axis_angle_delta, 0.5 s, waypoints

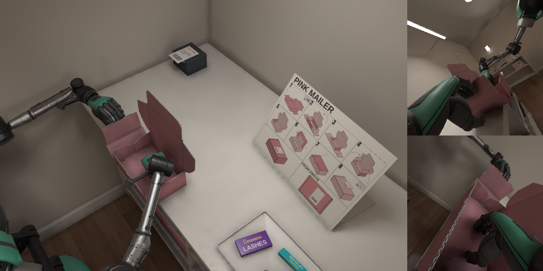R 568 -42 818, 12 0 -99, 11 99 1, 52, tips 14 13 124, 20 81 125, 4 79 125, -13 80 122, -27 82 110. L 552 206 880, 12 -75 -65, -11 64 -76, 51, tips 15 -14 124, 21 -79 125, 4 -80 125, -12 -80 122, -28 -82 110. Base. Camera 288 -713 1820, 39 54 -75, 79 -61 -2

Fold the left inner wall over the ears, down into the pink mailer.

right position: 0.0 -0.2 -1.6; rotation: -0.76 0.65 0.05 0.9; gripper: 3.8; thumb: 0.1 0.6 0.0; index: 0.0 -0.4 0.0; middle: 0.0 0.0 0.0; ring: 0.0 0.0 0.0; little: 0.0 0.0 0.0
left position: 0.5 -8.9 0.2; rotation: 0.88 0.15 -0.44 8.5; gripper: 5.6; thumb: 0.0 0.2 0.0; index: 0.0 -0.4 0.0; middle: 0.0 -0.3 0.0; ring: 0.0 -0.2 0.0; little: 0.0 -0.3 0.0
base: 0.0 0.0 0.0
